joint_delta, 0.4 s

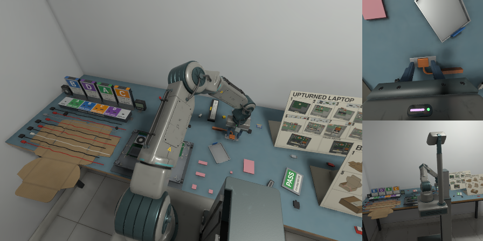R joints 89 62 -41 87 49 50 -57, -182 -524 34, 0 0 -100, 100 -1 0, 43. Torso joints 562. Base. Head -74 49. Camera -56 75 770, 18 -64 -75, -96 -27 0

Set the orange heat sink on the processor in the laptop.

R502509507499503492497500 B500500500
